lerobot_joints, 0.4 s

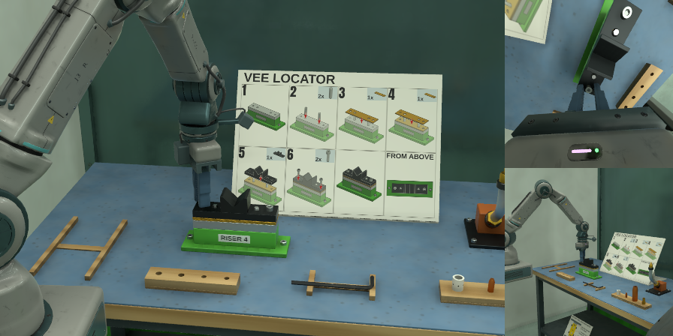R joints 48 36 26 107 -22 43 -124, 493 -233 98, 0 0 -100, -91 -41 0, 19. Torso joints 537. Base. Camera -792 -426 716, 92 7 -40, 7 -100 -1
{"j1.pos": 48.2, "j2.pos": 35.6, "j3.pos": 26.0, "j4.pos": 107.0, "j5.pos": -22.4, "j6.pos": 42.6, "j7.pos": -123.8, "grip.pos": 17, "t1.pos": 537.4, "forward.pos": 0.0, "left.pos": 0.0, "turn_left.pos": 0.0}

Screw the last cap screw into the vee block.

{"j1.pos": 55.2, "j2.pos": 38.3, "j3.pos": 35.8, "j4.pos": 107.1, "j5.pos": -31.5, "j6.pos": 44.9, "j7.pos": -157.7, "grip.pos": 0, "t1.pos": 537.4, "forward.pos": 0.0, "left.pos": 0.0, "turn_left.pos": 0.0}
